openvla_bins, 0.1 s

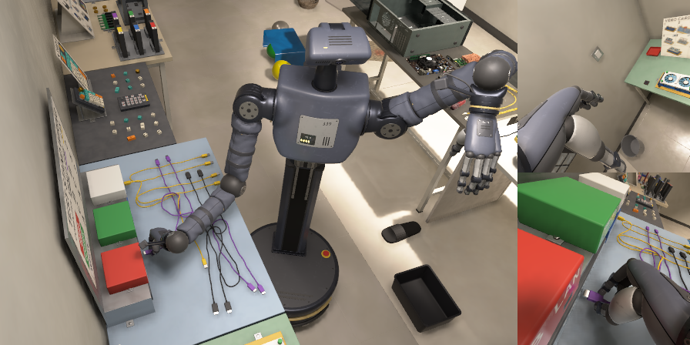R -387 281 1585, -38 68 62, -35 -73 58, 2, tips 14 35 124, 16 59 127, 7 45 62, -10 43 56, -22 42 50. L 463 -7 1013, -5 67 74, 11 -73 67, 96, tips 15 12 123, 21 -106 124, 4 -106 125, -13 -107 122, -28 -104 102. Base. Camera 1423, 5 -67 -74

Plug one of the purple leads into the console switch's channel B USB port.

127 128 128 128 128 128 0 129 128 127 128 128 128 128 128 128 128 128 128 128 128 128 128 128 128 128 128 128 255 128 128 128 128 128 128 128 128 128 128 128 128 128 128 128 128 128 128
